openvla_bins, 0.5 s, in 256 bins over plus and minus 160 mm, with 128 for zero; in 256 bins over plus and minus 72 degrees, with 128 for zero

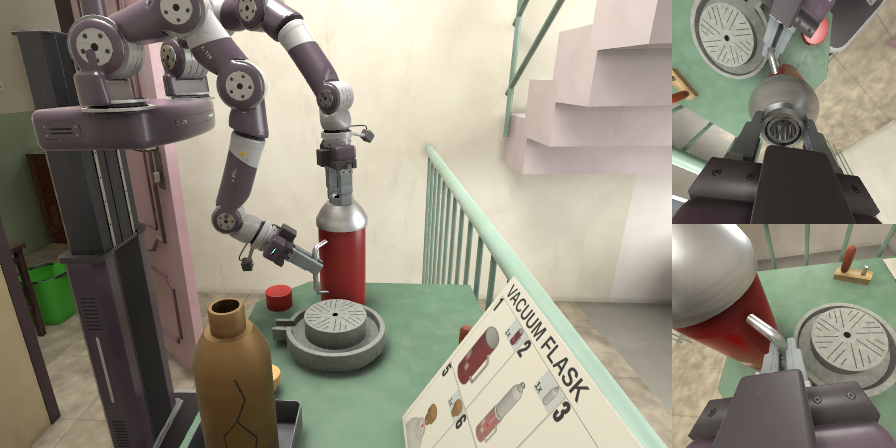R -47 96 956, 83 50 24, 7 33 -94, 11. L 8 -64 977, 4 94 33, -41 -29 86, 57. Base. Camera 539, -2 -94 -33

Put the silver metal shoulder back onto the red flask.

128 128 128 128 128 128 0 128 128 129 129 176 145 128 128 128 128
